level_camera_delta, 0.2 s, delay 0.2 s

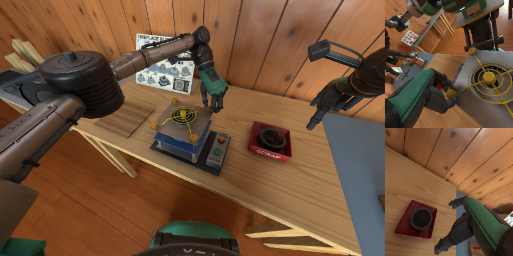R 348 254 272, 0 100 0, 63 0 78, 96, tips 15 -12 123, 23 106 124, 6 106 126, -10 40 66, -22 39 60. L 62 318 378, 1 100 1, -55 0 84, 18, tips 16 -29 124, 24 -62 126, 6 -63 125, -10 -43 56, -22 -41 51. Base. Head 4 41. Camera 481, -1 75 66, 100 1 0

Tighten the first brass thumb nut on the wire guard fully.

R500500500t500500500i500500500m500501500r500500500l500500500 L500500500500510501485t497492498i499505499m501502500r499501499l500500500 B500500500
